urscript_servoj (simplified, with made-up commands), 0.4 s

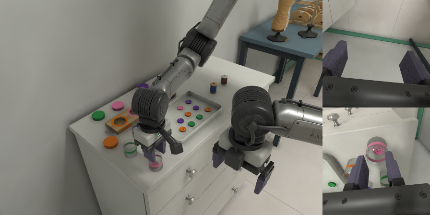R joints 17 20 -22 85 24 -94 107, 485 -256 64, 0 -1 -100, 100 4 0, 32. L joints 36 8 -60 88 34 -100 60, 448 -15 141, 0 0 -100, 0 100 0, 94. Torso joints 521. Base. Camera 823 136 618, -55 -57 -61, -69 72 -5
right: servoj([0.2959, 0.3451, -0.3920, 1.4757, 0.4180, -1.6332, 1.8653])
right: rq_move(169)
left: servoj([0.6200, 0.1328, -1.0446, 1.5417, 0.6009, -1.7469, 1.0479])
left: rq_move(0)
set_torso([0.521])
set_base([0.000, 0.000, 0.0000])

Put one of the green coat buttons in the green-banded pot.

right: servoj([0.1547, 0.4555, -0.3415, 1.6671, 0.4754, -1.6587, 1.8829])
left: servoj([0.6202, 0.1327, -1.0445, 1.5427, 0.6011, -1.7479, 1.0484])
